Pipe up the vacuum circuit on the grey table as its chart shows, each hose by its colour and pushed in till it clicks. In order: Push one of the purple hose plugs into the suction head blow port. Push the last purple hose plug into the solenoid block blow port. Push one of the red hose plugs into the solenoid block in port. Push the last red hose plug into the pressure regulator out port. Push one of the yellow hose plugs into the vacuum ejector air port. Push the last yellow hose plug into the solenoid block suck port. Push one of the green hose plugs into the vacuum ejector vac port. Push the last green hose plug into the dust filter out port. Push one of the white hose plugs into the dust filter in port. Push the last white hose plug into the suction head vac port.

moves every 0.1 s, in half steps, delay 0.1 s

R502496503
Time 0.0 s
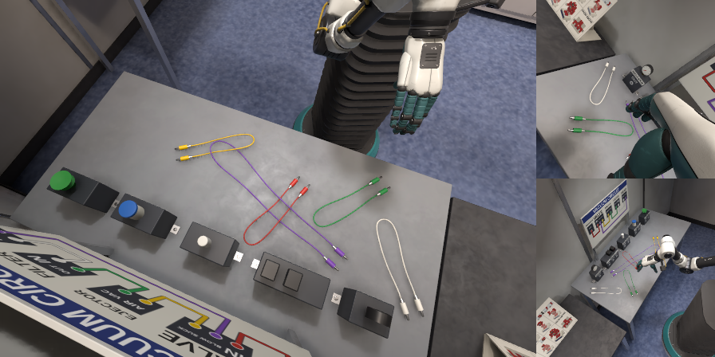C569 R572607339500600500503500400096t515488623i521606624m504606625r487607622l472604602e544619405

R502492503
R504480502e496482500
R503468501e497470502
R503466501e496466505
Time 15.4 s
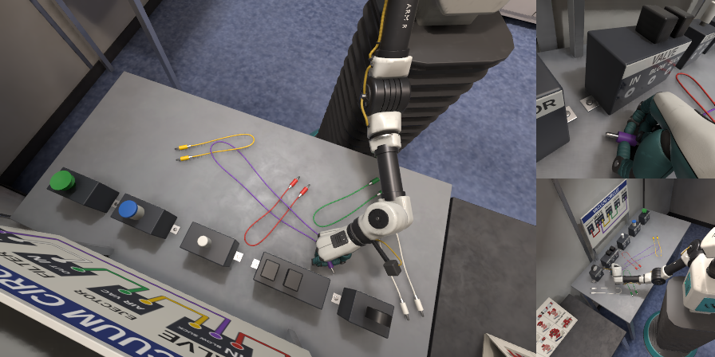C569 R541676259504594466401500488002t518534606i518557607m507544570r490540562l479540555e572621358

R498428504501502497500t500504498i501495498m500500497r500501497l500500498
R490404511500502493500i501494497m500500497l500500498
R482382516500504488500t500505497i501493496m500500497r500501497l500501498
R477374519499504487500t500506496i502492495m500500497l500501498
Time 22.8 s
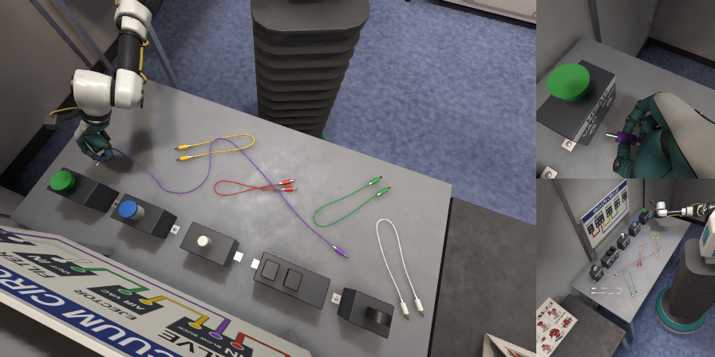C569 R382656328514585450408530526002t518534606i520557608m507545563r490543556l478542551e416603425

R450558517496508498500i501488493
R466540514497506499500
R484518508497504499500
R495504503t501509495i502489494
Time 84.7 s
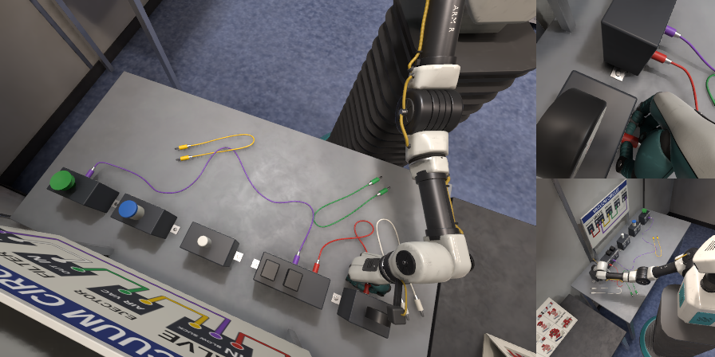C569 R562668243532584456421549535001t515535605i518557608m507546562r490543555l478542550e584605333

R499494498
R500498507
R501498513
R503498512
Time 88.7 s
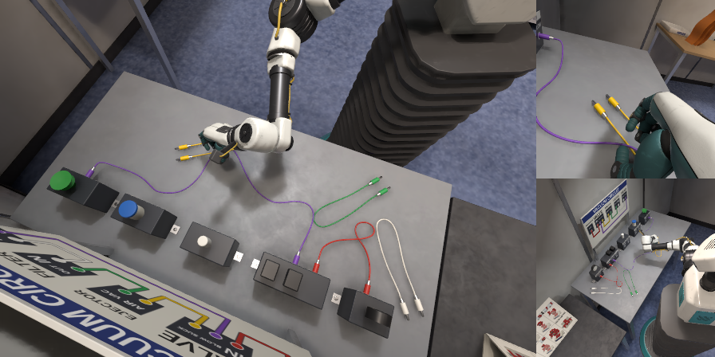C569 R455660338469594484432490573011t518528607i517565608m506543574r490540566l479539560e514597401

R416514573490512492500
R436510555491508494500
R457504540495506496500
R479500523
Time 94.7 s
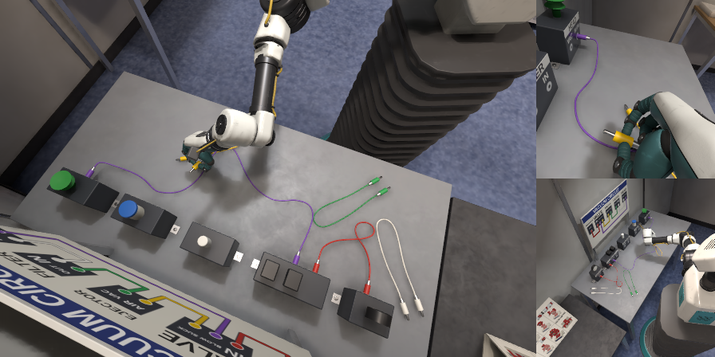C569 R451657322482592465420507560001t517533606i521555609m507544564r490541557l478541551e510591398

R581502389489474498500t501503497i498489493m500501499r499502499
R580512392491474497500t502501498i497491494
R576530397491476497500t502503497i501490494
R566546410491478497500t501502498i500491495
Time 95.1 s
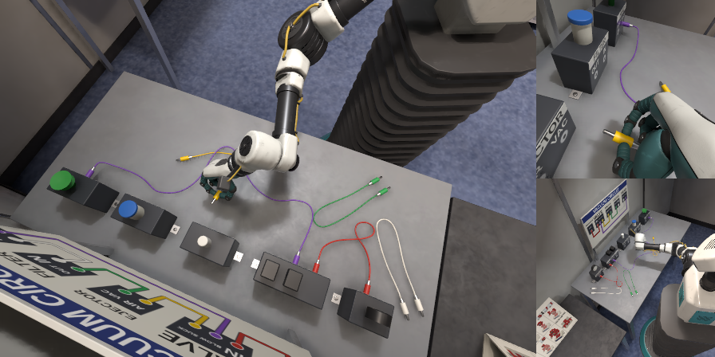C569 R467659301492590457412513545003t518532606i521555609m506545562r490543556l478542551e521607388

R553552430493484497500
R536542453494488499500t501504497i500489493
R522526472t501506496
R511510488497496499500t501504497i502489494
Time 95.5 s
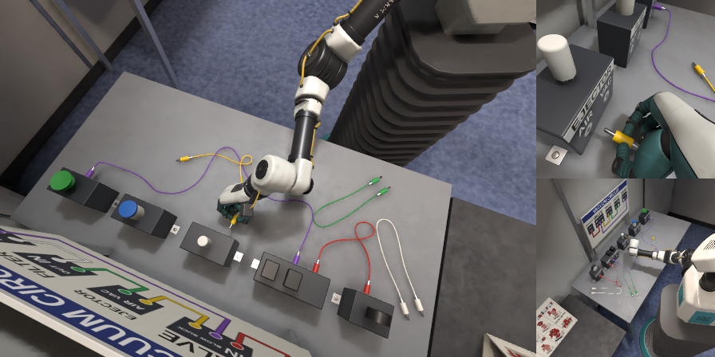C569 R476668287498588453408516535003t519532607i519555609m506545562r490543556l478542551e534616376

Rt500502498i502491495
hold
hold
hold
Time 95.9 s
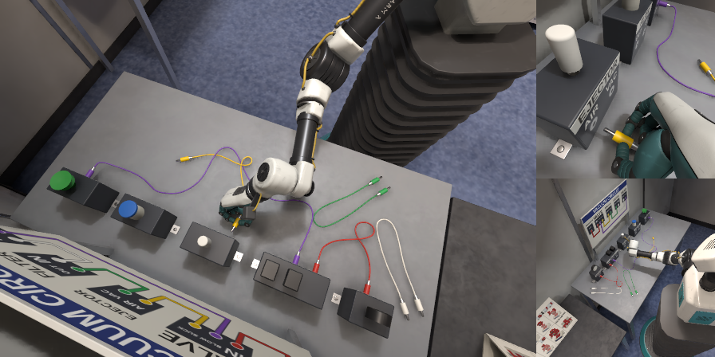C569 R477669287499588452407517534003t519532607i519555609m507545562r490543556l478542551e535616375

hold
R499498503
hold
R499498503
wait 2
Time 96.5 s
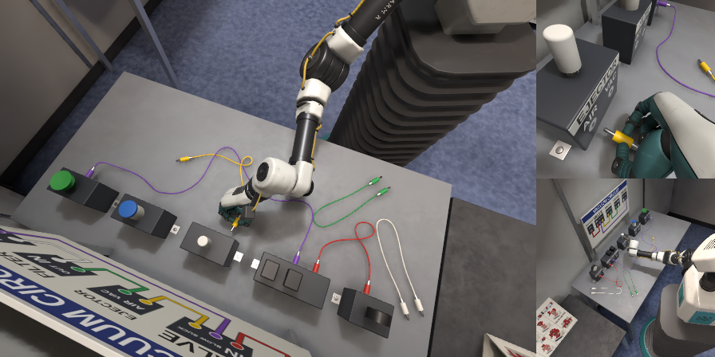C569 R477669287499588452407517534003t519532607i519555609m507545562r490543556l478542551e535616375

hold
R501494497506496498500
R496492493514492496500
R494490490517488494500
R494490490516488495500
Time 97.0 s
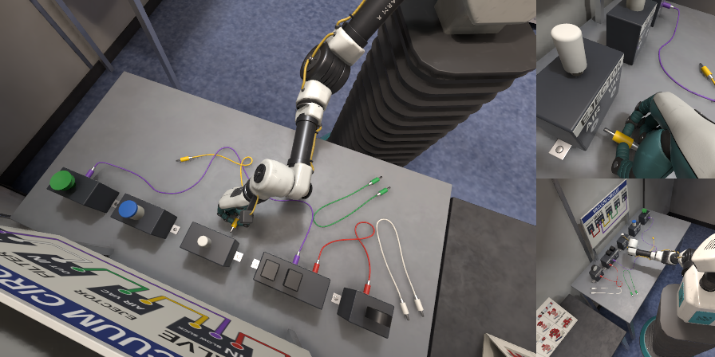C569 R476669286502590457407517532003t519532607i519555609m507545562r490543556l478542551e535616373

R496492491509492496500
R497494492
R501496494
R500496496501500502500
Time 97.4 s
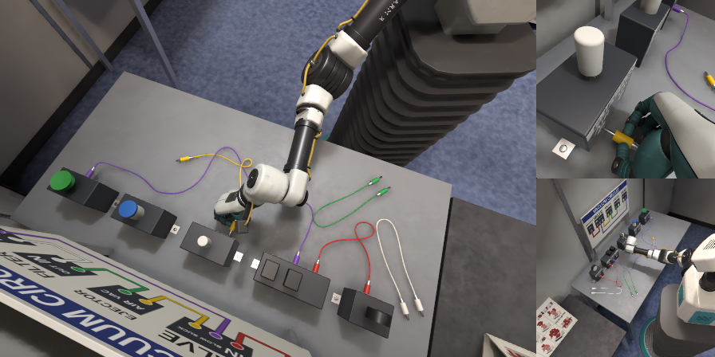C569 R475668284506593463406518528003t519532607i519555609m507545562r490543556l478542551e536613367

R500496496
R498496494
R500496493
R500494493
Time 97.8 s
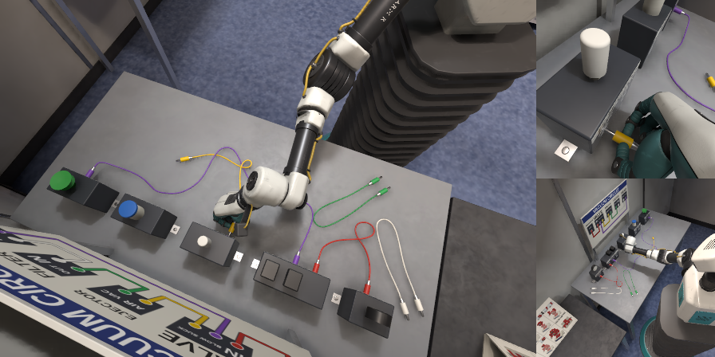C569 R474668283506593463406517528003t519532607i519555609m507545562r490543556l478542551e536613365

hold
R501496497
Rt500504497i501489493
Rt501506496i502488492
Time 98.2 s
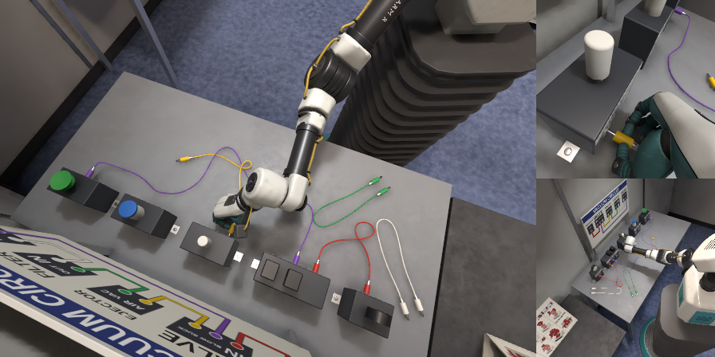C569 R474668282506593463406517528003t518532607i520555609m507545562r490543556l478542551e537612363

Rt501507496i501486491
Rt501508495i499485489
Rt501509495i503485490
Rt502510494i504484489
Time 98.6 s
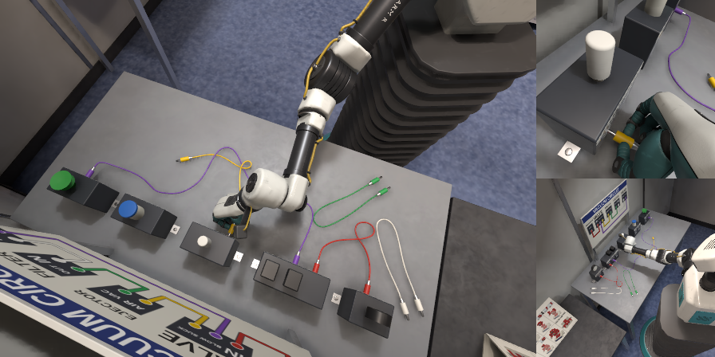C569 R474668282506593463406517528002t518533606i519555608m507545562r490543556l478542551e537612363

R501494497500502500500t502517489i505478483m500500501r500500501
R501492494500506500500t503521486i506475479
R501492490500508500500t503523485i507473478
R501492487502508499500r500500499
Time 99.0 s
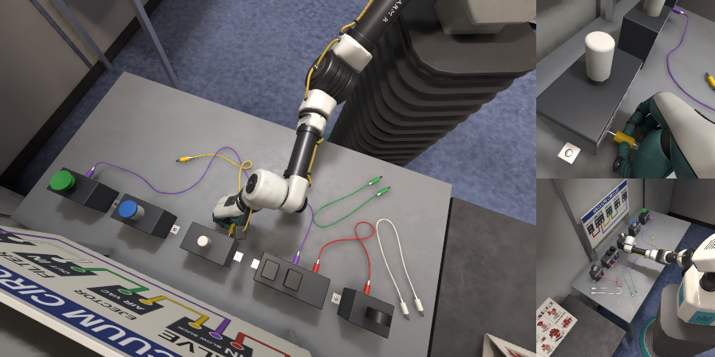C569 R474668282505593463406517531001t518534606i519555608m507545563r490543556l478542551e537612362

R501492483502506499500
R501492480
R501492480
R500490478
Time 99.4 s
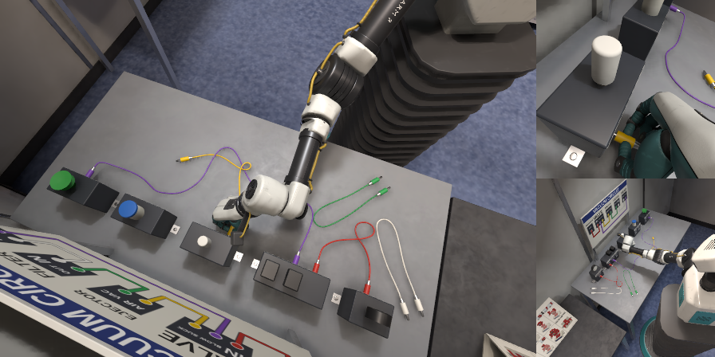C569 R474668280504593465408517534001t516535606i518556609m507545563r490543556l478542551e539610358

R500490474
R500490471
R502490470t505523484i507473478m500500499
R503492475
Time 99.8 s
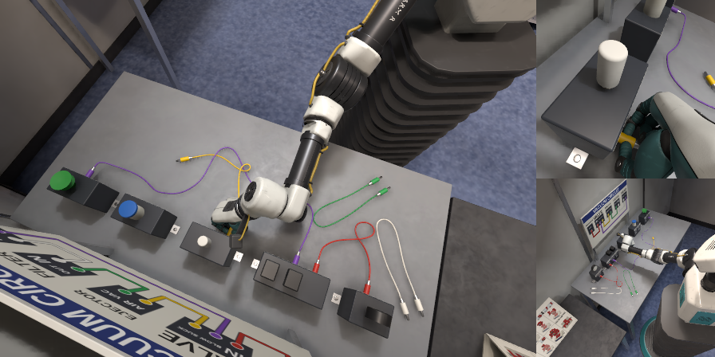C569 R473668279504594465408517535001t516535606i518556609m507545563r490543556l478542551e540609354

R500494486
R499498498
R499500506
R502500511
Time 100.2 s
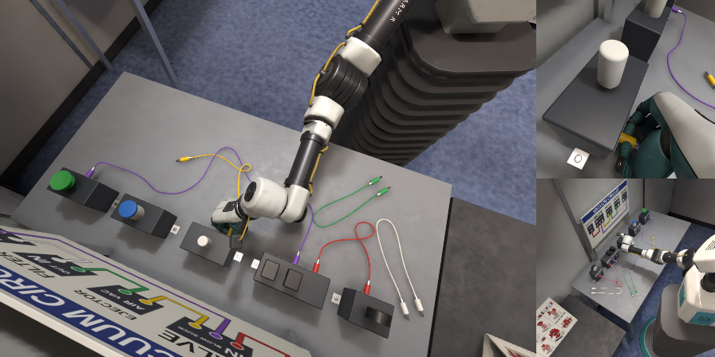C569 R473668279504593464408517534001t516535606i518556609m507545562r490543556l478542551e540609354

R504498510
hold
hold
R504498502500500500500t503522487i506475481
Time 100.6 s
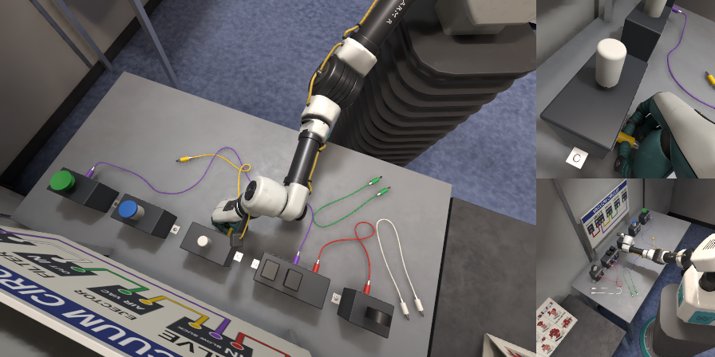C569 R473668279504593464407517534001t517535606i518556609m507545562r490543556l478542551e539610357

R503496498t501510494i502487493
Rt500499500i500500501
Rt500497500i499502500
Rt500496500i498504499
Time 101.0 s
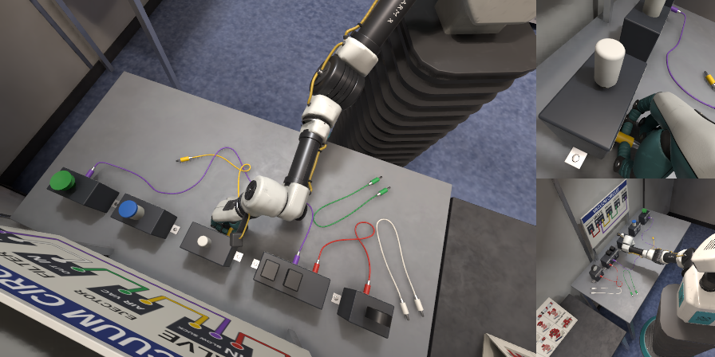C569 R473668280504593464408517534003t517533607i520557610m507545562r490543556l478542551e539610357

R501494502t500492501i499509498m500499504r500499502l500499501
R504480509t500492501i498509498m500499506r500498506l501498505
R503464524t500498500i498505499r500499505l500499504
R506450546499504498500t500503499i499500500m500500506r500499503l501498504
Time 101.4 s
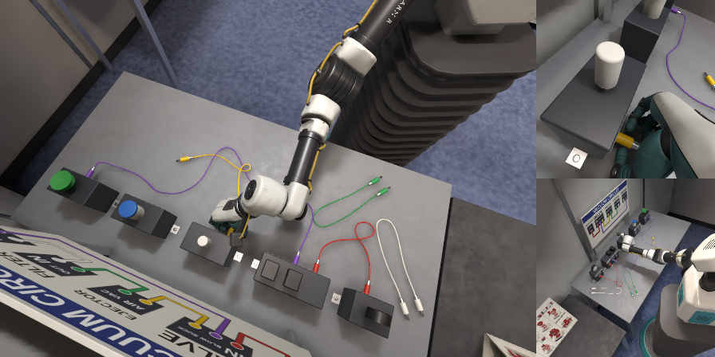C569 R473666280504593464408517534015t517525607i518566608m507544567r490541560l478540554e539610358

R503446567498508497500m500500506r500498504l501499504
R482460590496518493500i500499500l501499504
R456480606495528492500m500500503
R437494616496532493500r500500502
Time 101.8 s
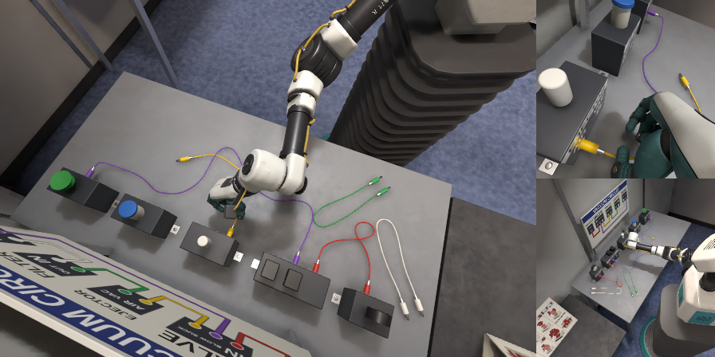C569 R471658293503592462411520541011t517529606i517565608m507544573r490539564l479539558e529610373

R432496617499532498500r500501501
R433494614503532501500r500501501
R434494611504532502500
R434500611507530507500
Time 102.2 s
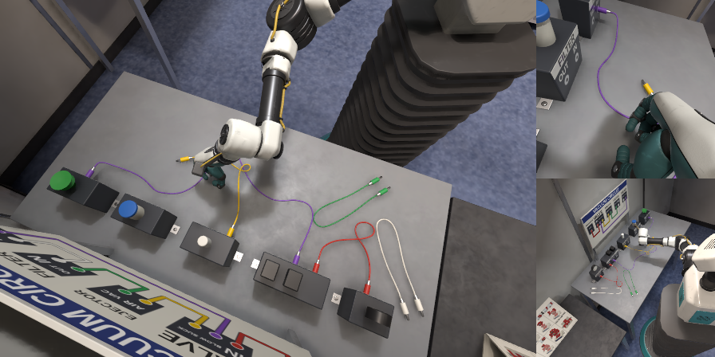C569 R457658316495592461422521559010t517529606i517565608m507544574r490540565l479539559e514598392

R436506608511528514500
R443516601518524517500
R451522586518520517500
R465522568516516514500
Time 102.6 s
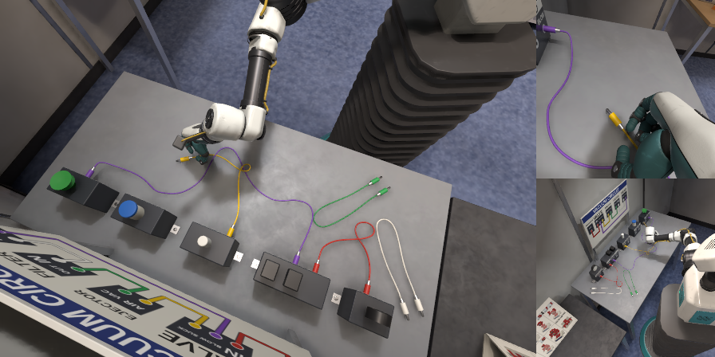C569 R444661335481594470433510573010t517529606i517565608m507544574r490540566l479539559e508587399

R477516546512510511500
R489506524509506506500
hold
hold
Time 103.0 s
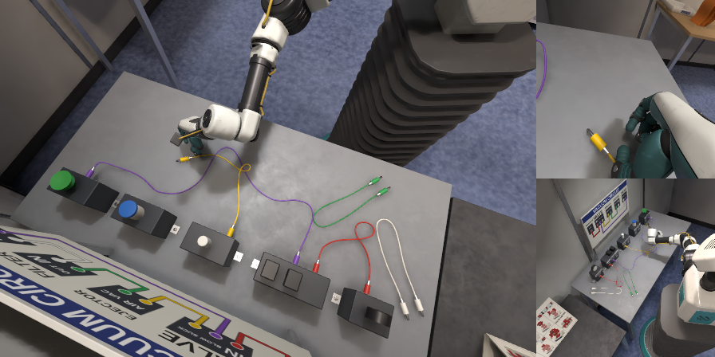C569 R439664344474594478437501578010t517529606i517565608m507544574r490540566l479539559e511593399

R504496502
hold
hold
R488506489499496503500t500496500i500503500
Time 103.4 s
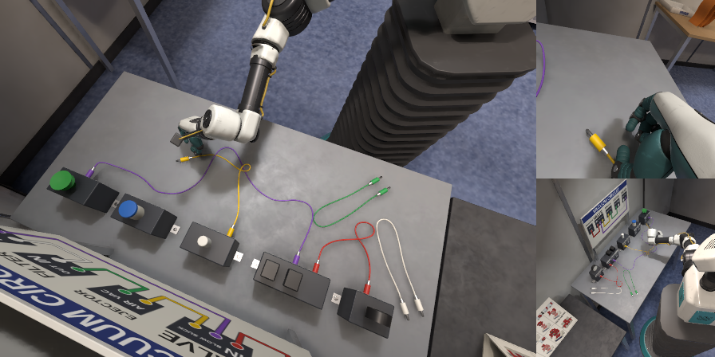C569 R439664344474594479438500578010t517529606i517565608m507544574r490540566l479539559e511594399

R476520477499494503500
R473536472500494500500
R477542472500494500500
R488538481
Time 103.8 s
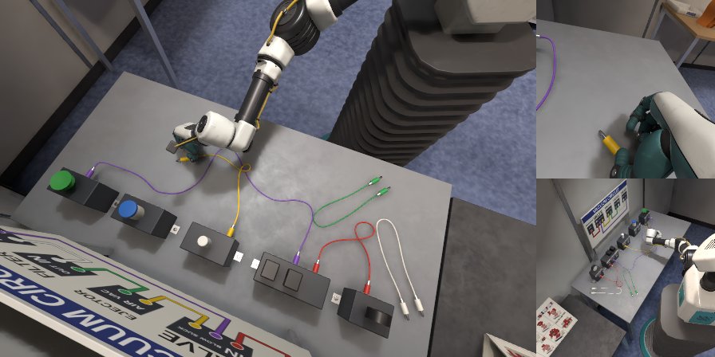C569 R434669340474594478435500576015t517525606i517568608m507544574r490540566l479539559e516601391

R499530491
R502520499
R506514501
hold
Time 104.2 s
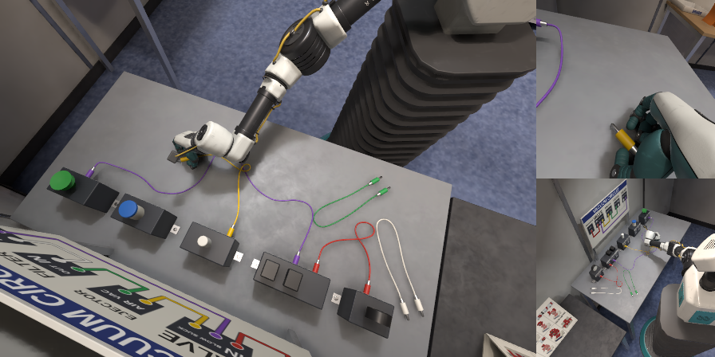C569 R432676338474594477434500575016t517525606i517568608m507544574r490540566l479539559e522606381

R506500501
hold
hold
Ri499501500
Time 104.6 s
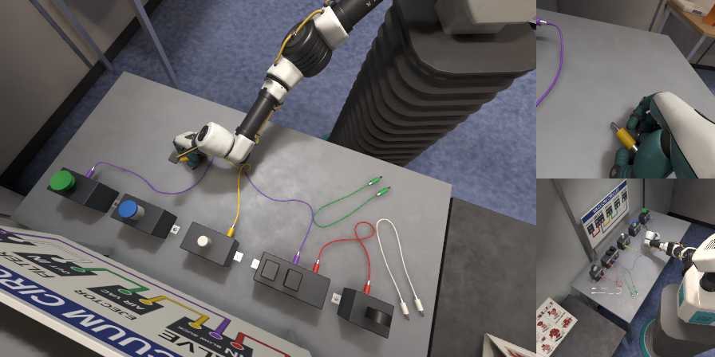C569 R433676338474594477434500575015t517525606i517568608m507544574r490540566l479539559e523606379

Rt500505500i500495500
hold
hold
Ri501495500
Ri501495500
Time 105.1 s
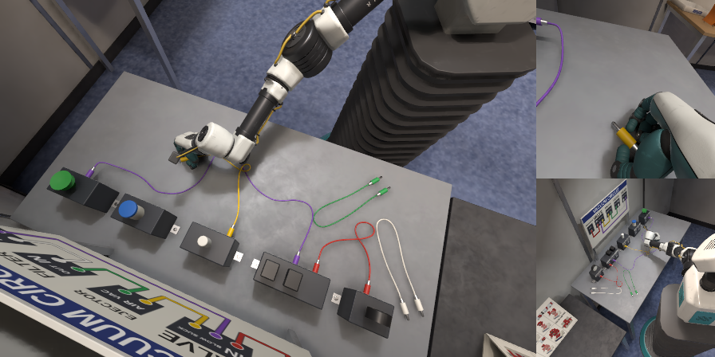C569 R433676338474594477434500575009t518530606i518563608m507544574r490540566l479539559e523606379

Rt500497501
Ri500495500
Rt500502499i500498499
Rt500508498i501494497m500500497r500500498l500501498
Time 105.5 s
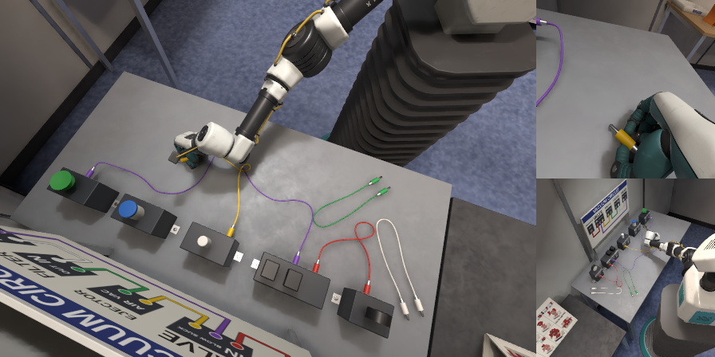C569 R433676338474594477434500575007t518529606i518558608m507544574r490540566l479539559e523606379

Rt501513495i502491494r500500497l501500497
R504492502t501512495m500500497l501500497
R502480503t501512495i502489494m500500497r500500497l501500498
R504462502t501509497i502490496m500500497r500500497l500500498
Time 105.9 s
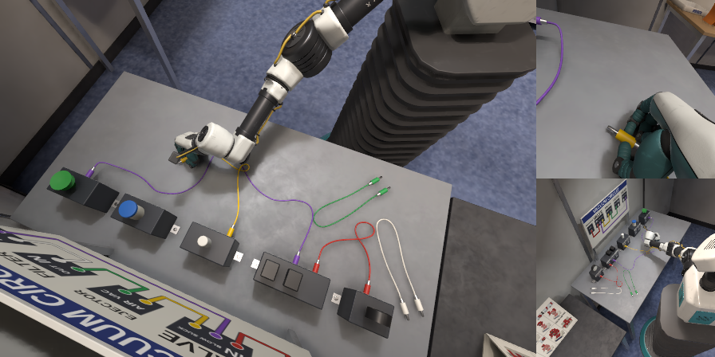C569 R433676338474594477434500575002t518534604i519557606m507544571r490540563l479539556e523606379

R507444500t501504499i501493497m500500497l500500498
R524436489497496499500t501503499i501494497m500500497r500500497l500500498
R547436473494490499500t501504498i501493496m500500497l500501498
R568440459492486495500t501506497i502492495m500500497r500501497l500501498
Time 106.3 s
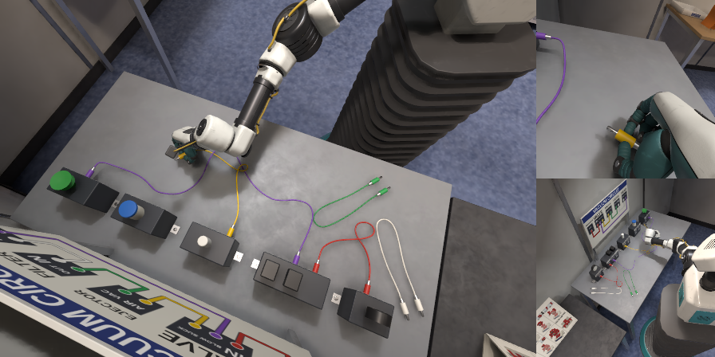C569 R435667337474593476433501574002t518534606i518558608m507544567r490540559l479539554e518602388

R587446447491484494500t501507496i502490494m500500497l500501498
R601452435488482493500t501509496i501489494
R607470429487480491500t501510495i501488493m500501498r500501499l500501499
R608484424487478491500t502510495i502488493
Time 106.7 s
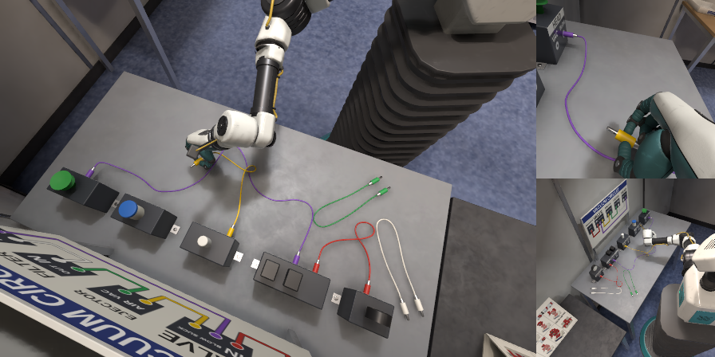C569 R452658326480592467425507566001t517534606i518557607m507544564r490541557l478541552e511593398

R607494419487480491500r500501499l500501499
R604496414487480491500t502508496i502490494r499501499
R602498411487480491500t501504498i501493497
R599498410487480491500t501503499i501495498r499502499
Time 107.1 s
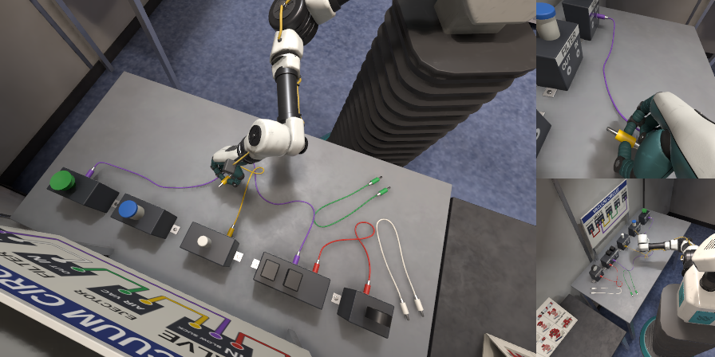C569 R472657311490590458418517555002t517534605i518557607m507545563r490542556l478542551e515600397

R595500408489480490500i501494497
R593504407489480490500r500501500
R588520408490482492500
R583534411490484492500
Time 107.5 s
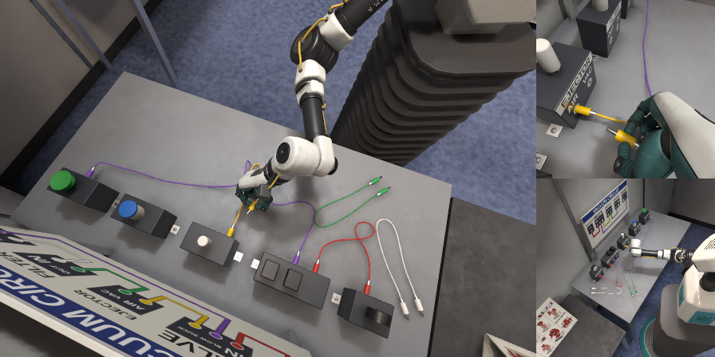C569 R491658293502587451413526542002t517534606i518558608m507545563r490543556l478542551e529615386

R574544419490486492500
R563544431493488493500t502505497i502493496
R547536451495490496500t502506497i502492495
R533524467496492498500t502508496i502490494
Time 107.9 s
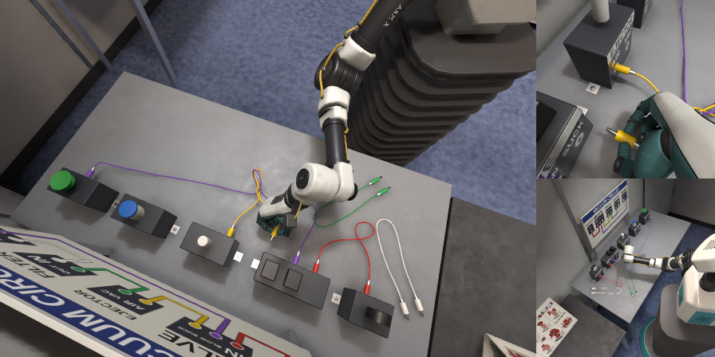C569 R506666277511584448411532532002t517534606i519558608m507545563r490543556l478542551e545622374

R516512485t502509496i501489494
Rt502505498i501493496
Rt501503498i501495497
hold
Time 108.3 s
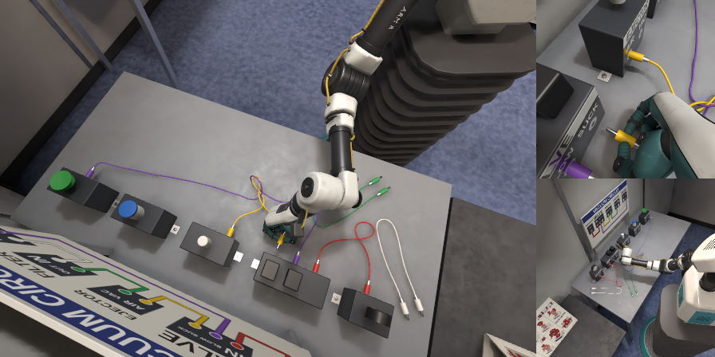C569 R508669274513584447410533529002t518534606i519557608m507545563r490543556l478542551e550623370

hold
R503496501i501494497
hold
R502494499503498498500
R498492494507492496500
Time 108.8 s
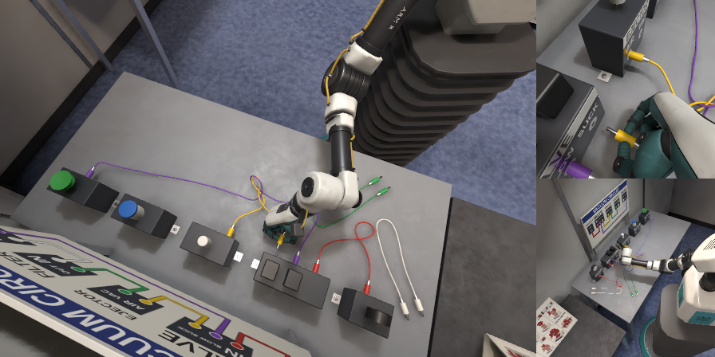C569 R509669274513584447410533529002t518534606i518558608m507545563r490543556l478542551e550623370

R495490489511488495500
R493490485514484496500
R494492487512488497500
R496494491
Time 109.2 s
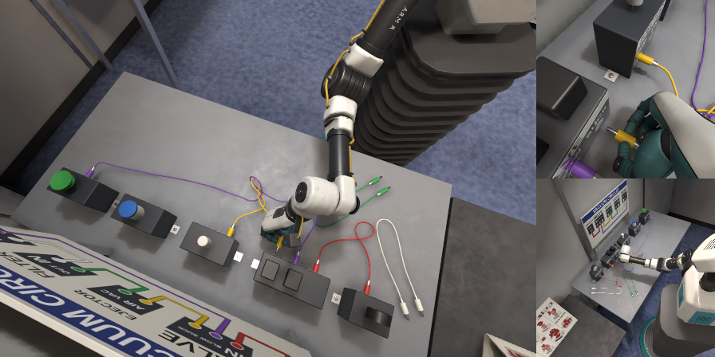C569 R508668272520587455409534524002t518534606i518558608m507545563r490543556l478542551e549621366

R498496494502498499500
R500496496
R498494494
R498496494
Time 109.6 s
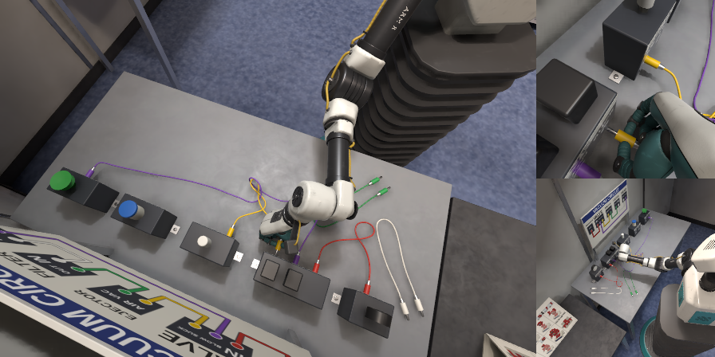C569 R507668271522587457409534523002t518534606i518558608m507545563r490543556l478542551e549619362

R498496494
R500496493
R498496494
R501496497
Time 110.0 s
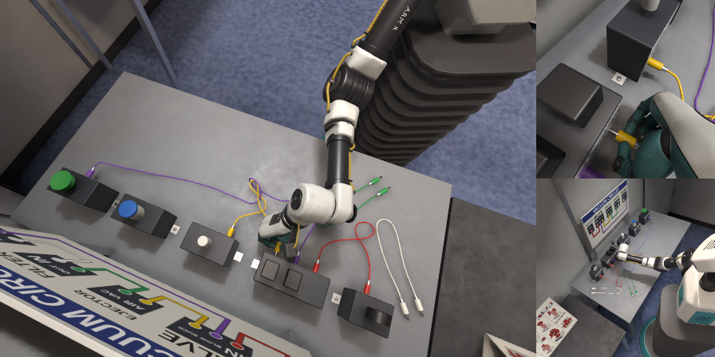C569 R506668269522588457409534524002t518534606i518558608m507545563r490543556l478542551e549618360

Ri501493496
Rt501505498i501492495
Rt501506497i502491494
Rt502510495i503488493
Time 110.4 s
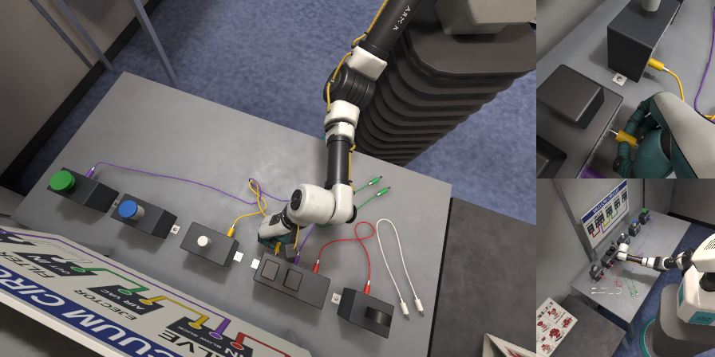C569 R506668269522587457409534524002t518534606i518558607m507545563r490543556l478542551e549618360

R502496496502504499500t502517490i504482488m500500501r500500501l501500501
R503494491502508499500t503522486i504477482
R505488485502510499500
R505490485503510501500t505523486i505475481m500500499r500500499
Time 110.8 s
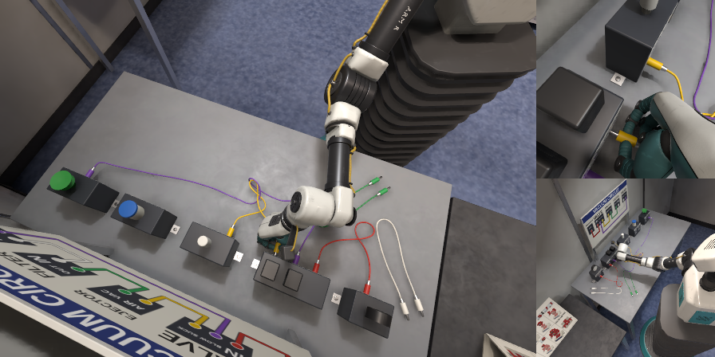C569 R506668268521588457410534527001t517535605i519557607m507545564r490543557l478542551e550618358

R501490483i506476482l500500499
R499490479500502500500
R500492481i506475481
R500490478
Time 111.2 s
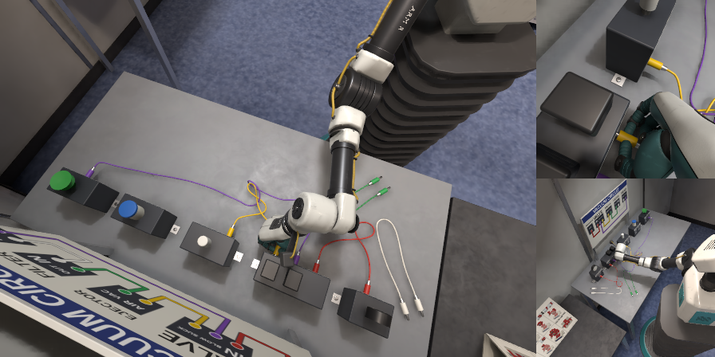C569 R506668267519589458411534532000t517536605i518558608m507545563r490543556l478542551e552616354

R500490474
R499490472
R501488471t505523485i506476482
R502492477
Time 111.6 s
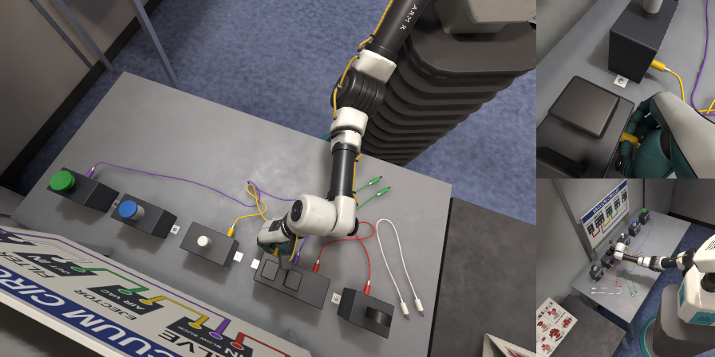C569 R505668265519589458412534532000t516536605i518558608m507545562r490543556l478542551e552614352

R501494490
R498496501
R501498509
R505498511
